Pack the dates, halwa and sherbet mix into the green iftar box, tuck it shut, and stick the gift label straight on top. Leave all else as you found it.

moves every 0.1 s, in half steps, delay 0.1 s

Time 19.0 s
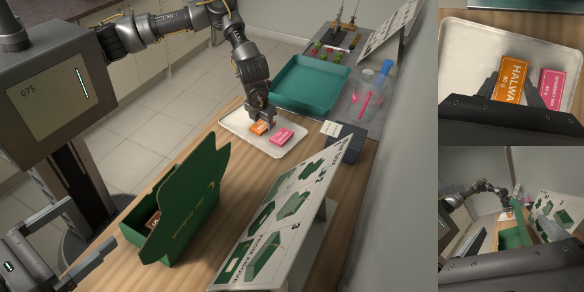C545 R447604309562508578578499437110e346627270 L542679455525593526572500430054e503582483

L500500500500500500490
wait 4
L500490500
L498478500
L492454492500504500500
L483436482500510500500
L469422466500520500500
L455422453500528500500
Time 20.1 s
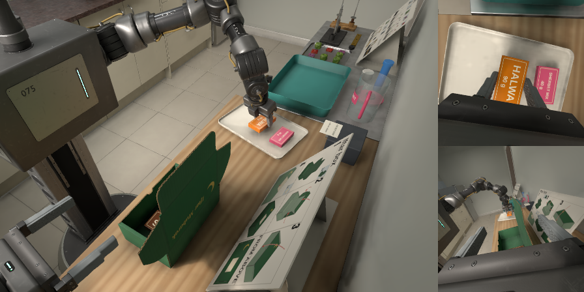C545 R447604309562508578578499437110e346627270 L541672453526593525570500428054e502578484

L442432438500534500500e481444484
L432450428502538500500
L424470420502538502500e484454453
L421486415500538502500e484456443
L419492414500538502500e484462435
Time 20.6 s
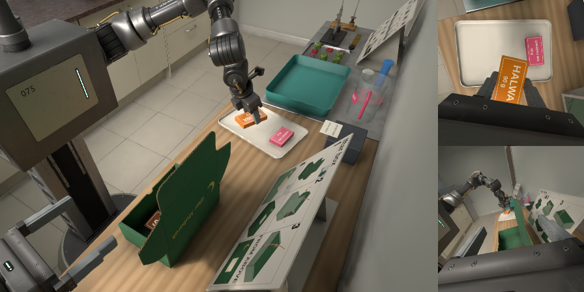C545 R447604309562508578578499437110e346627270 L527658438532593518547500412054e498566479

L415494414500538500500e486472431
L413494411500538500500e485480427
L415496414500536502500e484482425
L415496412500538502500e480482424
L415494412500538502500e476484421
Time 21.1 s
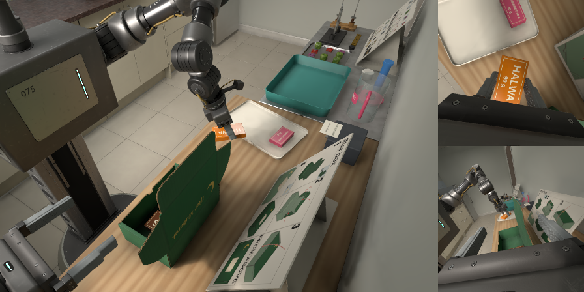C545 R447604309562508578578499437110e346627270 L507656418536593507518501402054e494559462

L415494412500538500500e473486418
L419494411500538500500e469488419
L427496404500538502500e468494421
L438498398500540502500e467500425
L450498391498540502500e471506428
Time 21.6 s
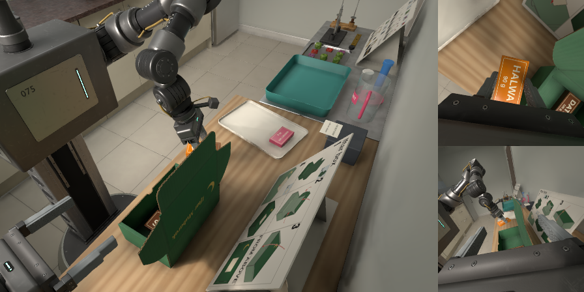C545 R447604309562508578578499437110e346628270 L487655396536593496486501401054e487556442

L460500387498540500500e470510430
L465500388498540500500e472514434
L470500397498536500500e472514443
L475498419498528500500
L483498445500518500500
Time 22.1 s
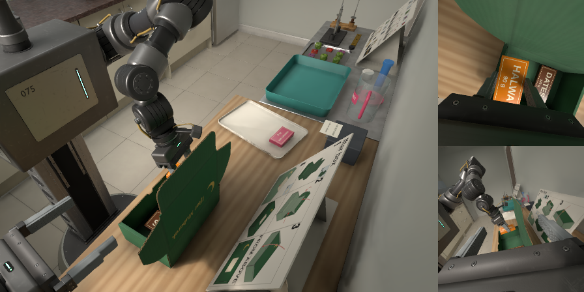C545 R447604309562508578578499437110e346627270 L477655370532594485455501411054e480558426

L493498474500510500500
hold
hold
hold
L500500502
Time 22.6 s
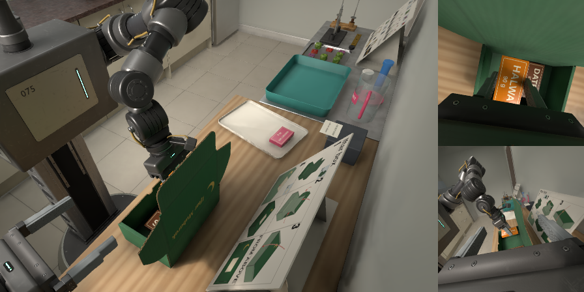C545 R447604309562508578578499437110e346627270 L475655362530594482448501415054e478559422

hold
hold
hold
L500500502
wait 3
L500512500
L502528500
L502554500
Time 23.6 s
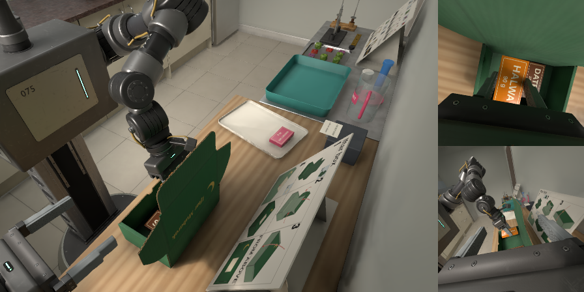C545 R447604309562508578578499437110e346627270 L475657363530594482448501415054e478559422

L504572499
L502582498
L502580498
L500566500
L500548500
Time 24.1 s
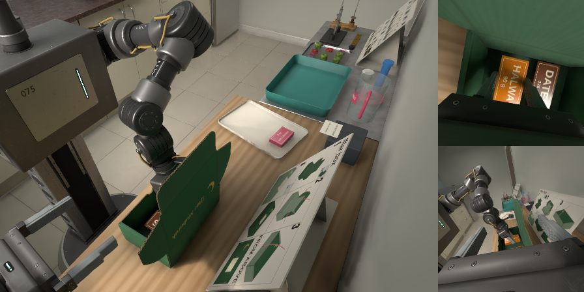C545 R447604309562508578578499437110e346627270 L476674362530594482448501415054e481572417

L500528500
L500516502498500500513e499508496
L500508502
hold
hold
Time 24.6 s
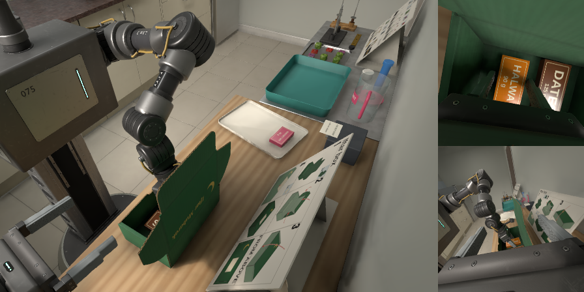C545 R447604309562508578578499437110e346627270 L476680362531593481448500415067e481577415

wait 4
L500498498
hold
hold
hold
L500490502
L500476502
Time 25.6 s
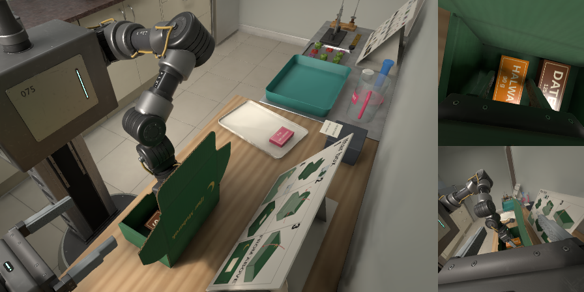C545 R447604309562508578578499437110e346627270 L476680362531593481448500415067e481577415

L499450504500498500500
L498430508502494500500
L502414519500488500500
L507414534500482500507
L514430556500474500500e500440547
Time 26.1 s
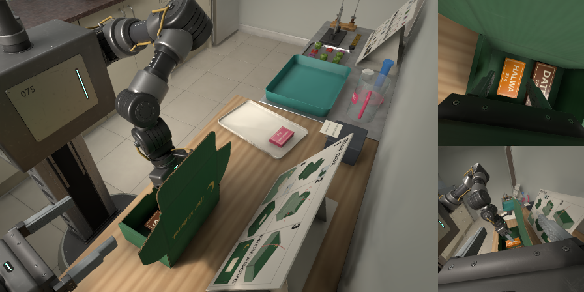C545 R447604309562508578578499437110e346628270 L476665364532593483452500412067e480568419

L524452579502468500500e509452553
L531474601502464500500e519466562
L535488610500462500500e528478568
L545494610500460500500e531488572
L555496602500460500500e531494572
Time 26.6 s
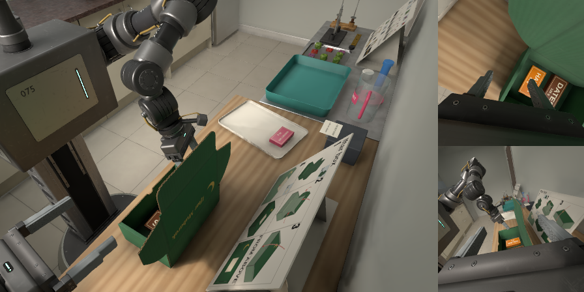C545 R447604309562508578578499437110e346627270 L482656385535593492478500403074e483557432

L572498590502460500500e531502572
L588500575502460500500e530508568
L600502565502460500500e529514564
L605502562500460500500
L603502562500462500500
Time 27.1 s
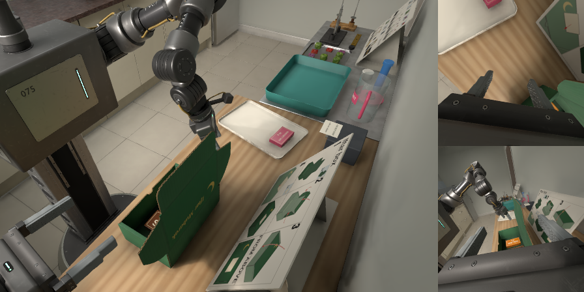C545 R447604309563508578578499437110e346627270 L502656404535593504511500401074e491558449

L604502560500462498500
L604502560500462498500
L604500558500460498500e512516527
L602500557500462500500
L602502557500462498500
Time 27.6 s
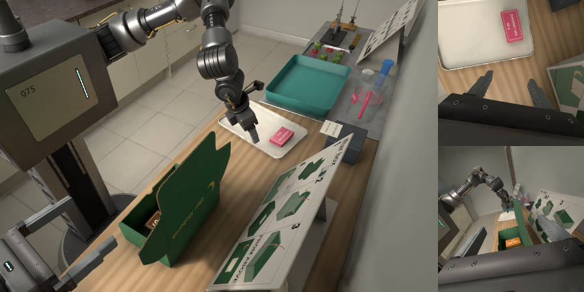C545 R447604309563508578578499437110e346627270 L527656419532593515542500409074e496563461

L598508557500462498500
L593514553500462498500
L584522547500464498500
L573526541500466498500
L553524530500474498500
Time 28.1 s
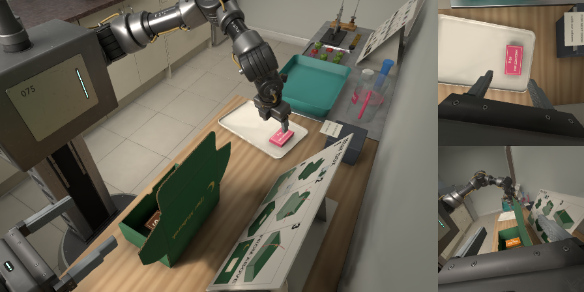C545 R447604309563508578578499437110e346627270 L549659432526593525568501427074e499570461

L535518520500482498500
L515508507
L506502501
L500500500500500500500
hold
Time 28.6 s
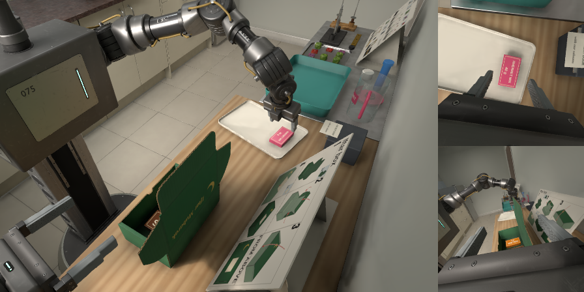C545 R447604309562508578578499437110e346627270 L555662435523593528576500435074e501576458

hold
L503512503
L505526507
L510546512
L513560515
L513564515
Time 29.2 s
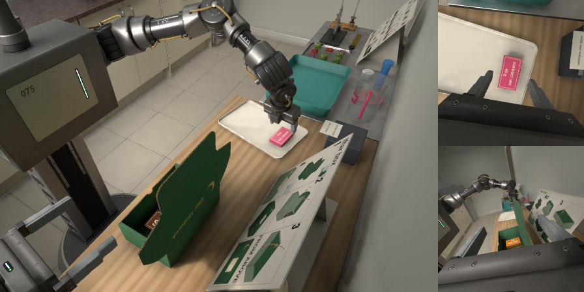C545 R446604309562508578578499437110e346627270 L556667436523593528576500435074e502579458

L510556512
L507540508
L501524504
L502510502
L500504500
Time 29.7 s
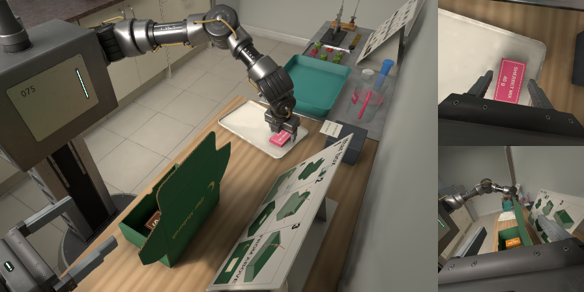C545 R447604309562508578578499437110e346627270 L559679439523593528576501435074e503587458

hold
L500500500500500500460
L500500500500500500460
L500500502500500500460
L500500502500500500460
